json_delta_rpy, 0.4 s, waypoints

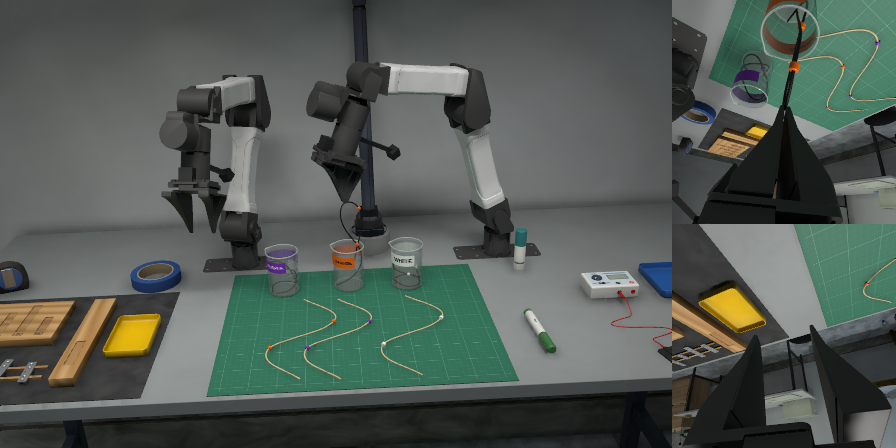R 255 -351 986, 42 -7 -90, 20 98 2, 45. L 193 -58 1012, 15 -36 -92, 92 38 0, 2. Camera 1515 -86 1535, -91 0 -40, 2 100 -4

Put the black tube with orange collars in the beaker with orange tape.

{"right": {"position": {"x": 0.1, "y": 0.1, "z": 0.1}}, "left": {"position": {"x": -4.1, "y": 8.1, "z": -32.1}, "rotation": {"roll": -0.4, "pitch": -0.1, "yaw": 0.1}}}
